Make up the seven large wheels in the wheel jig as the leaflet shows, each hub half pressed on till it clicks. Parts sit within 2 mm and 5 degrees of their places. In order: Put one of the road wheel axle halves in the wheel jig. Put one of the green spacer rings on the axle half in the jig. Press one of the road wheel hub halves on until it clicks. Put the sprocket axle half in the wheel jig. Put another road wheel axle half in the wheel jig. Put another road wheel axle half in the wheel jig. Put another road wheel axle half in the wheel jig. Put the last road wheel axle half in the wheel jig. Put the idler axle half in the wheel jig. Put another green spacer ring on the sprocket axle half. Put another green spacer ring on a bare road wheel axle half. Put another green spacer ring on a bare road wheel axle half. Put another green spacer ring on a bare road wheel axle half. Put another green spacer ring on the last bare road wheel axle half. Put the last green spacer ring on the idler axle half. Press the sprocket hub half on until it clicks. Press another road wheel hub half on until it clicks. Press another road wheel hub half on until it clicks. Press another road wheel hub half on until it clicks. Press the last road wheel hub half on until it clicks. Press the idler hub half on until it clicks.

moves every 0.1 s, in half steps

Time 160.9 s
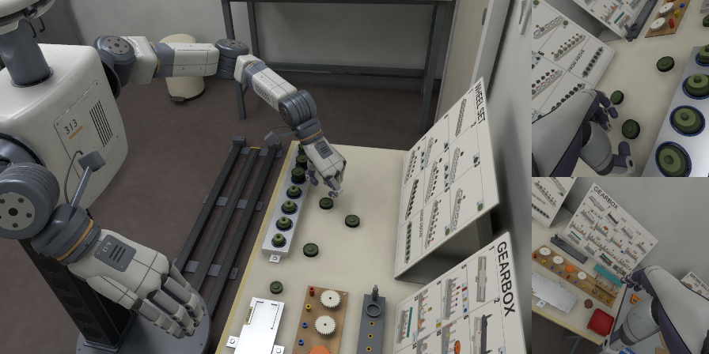C542 R450635338500600500596500474096t515488623i521606624m504606625r487607622l472604602e347596321 L518710462499600500437499577025t516481606i516425607m506457574r490460565l478461559e459659552

L514526482l500500501
hold
hold
hold
L500512500
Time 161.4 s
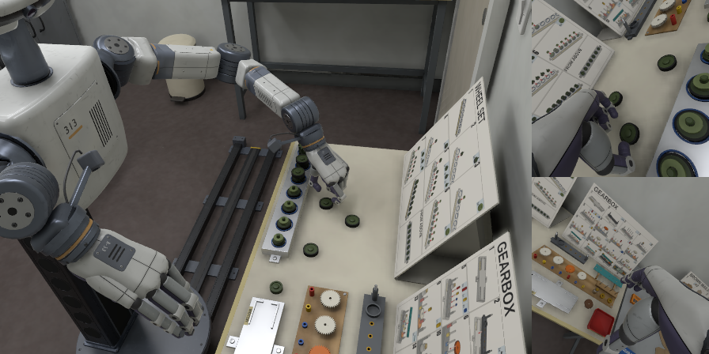C542 R450635338500600500596500474096t515488623i521606624m504606625r487607622l472604602e347596321 L519712460500600500437500577025t516481606i516425607m506457574r490460566l478461559e460661549

L501524502
L498530501
L500528500
L500522500
L500512500t501497500i501505500
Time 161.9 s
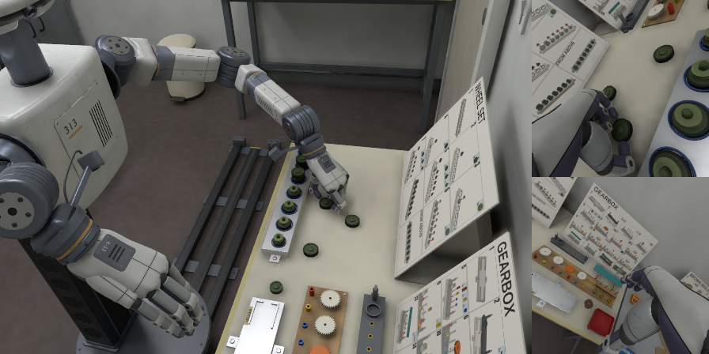C542 R450635338500600500596500474096t515488623i521606624m504606625r487607622l472604602e347596321 L519718461500600500436500577025t516481606i517425607m506457574r490460566l478461559e460664549

hold
L500502500t500497500i500505500
Li500505500
Lt500501501i500501500
Lt500498499i500504498m500500498r500500498l501500499
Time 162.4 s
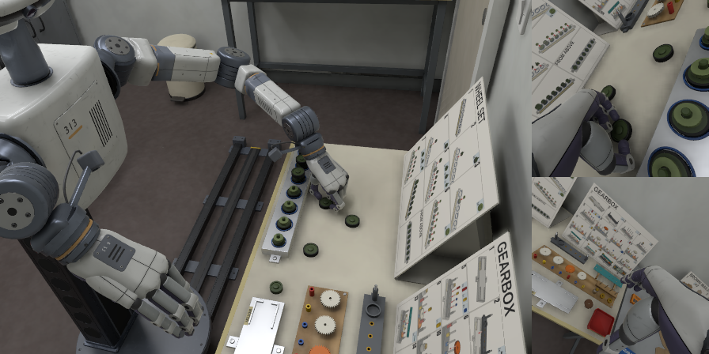C542 R450635338500600500596500474096t515488623i521606624m504606625r487607622l472604602e347596321 L519719461500600500436500577020t517479606i517431608m506457574r490460566l478461559e459664549

Lt500493498i501507497m500500497r500500497l501500497
Lt500492498i501508497m500500497r500500497
L500498500t501491498i502510497m500500497r500500497l501500497
L494484501m500500497r500500497
L487466504m500500497r500500497l500500498
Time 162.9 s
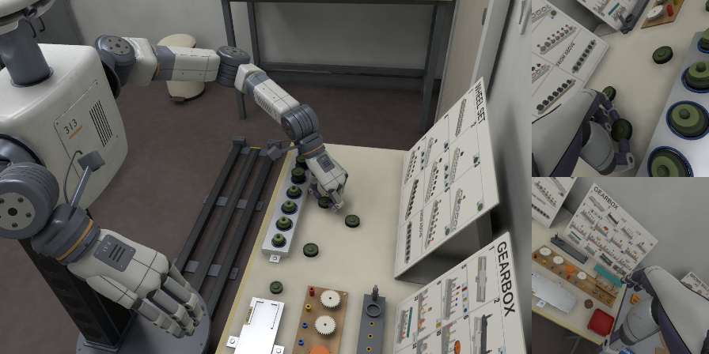C542 R450635338500600500596500474096t515488623i521606624m504606625r487607622l472604602e347596321 L518717461500600500437500577018t517477607i518431608m506457568r490460561l479460555e459663549

L466442512m500500497r500500497l500500498
L443428521
L430442525m500500497r500499498l500499498
L427466524e472474547
L441494520e476484536
